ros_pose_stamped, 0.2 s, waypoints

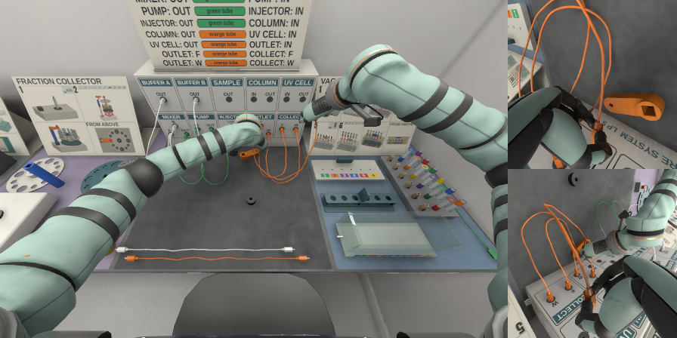R 548 -173 1098, 71 -28 -65, 0 92 -40, 4, tips 15 27 91, 15 49 91, 6 38 52. L 631 3 924, 74 36 -57, -3 86 51, 4, tips 17 -25 91, 16 -46 92, 6 -38 53. Base. Head 0 46. Camera 125 -1 1390, 62 0 -78, 0 -100 0
right_pose: {position: {x: 0.5484, y: -0.1732, z: 1.0984}, orientation: {x: -0.080, y: 0.905, z: -0.188, w: 0.374}}
right_gripper: {position: 0.0036}
right_thumb: {thumb_x: 0.0150, thumb_y: 0.0269, thumb_z: 0.0907}
right_index: {index_x: 0.0153, index_y: 0.0485, index_z: 0.0913}
right_middle: {middle_x: 0.0057, middle_y: 0.0378, middle_z: 0.0522}
left_pose: {position: {x: 0.6315, y: 0.0030, z: 0.9236}, orientation: {x: 0.094, y: 0.881, z: 0.247, w: 0.392}}
left_gripper: {position: 0.0044}
left_thumb: {thumb_x: 0.0173, thumb_y: -0.0249, thumb_z: 0.0914}
left_index: {index_x: 0.0157, index_y: -0.0456, index_z: 0.0922}
left_middle: {middle_x: 0.0056, middle_y: -0.0381, middle_z: 0.0529}
base: {forward: 0.0000, left: 0.0000, turn_left: 0.000}
head: {pan: 0.001, tilt: 0.802}

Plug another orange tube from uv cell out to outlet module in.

right_pose: {position: {x: 0.5487, y: -0.1712, z: 1.0986}, orientation: {x: -0.076, y: 0.905, z: -0.190, w: 0.374}}
right_gripper: {position: 0.0009}
right_thumb: {thumb_x: 0.0154, thumb_y: 0.0341, thumb_z: 0.0876}
right_index: {index_x: 0.0173, index_y: 0.0425, index_z: 0.0876}
right_middle: {middle_x: 0.0056, middle_y: 0.0378, middle_z: 0.0525}
left_pose: {position: {x: 0.6504, y: 0.0029, z: 0.9189}, orientation: {x: 0.083, y: 0.898, z: 0.209, w: 0.378}}
left_gripper: {position: 0.0000}
left_thumb: {thumb_x: 0.0166, thumb_y: -0.0428, thumb_z: 0.0814}
left_index: {index_x: 0.0192, index_y: -0.0295, index_z: 0.0811}
left_middle: {middle_x: 0.0056, middle_y: -0.0381, middle_z: 0.0530}
base: {forward: -0.0006, left: 0.0003, turn_left: 0.000}
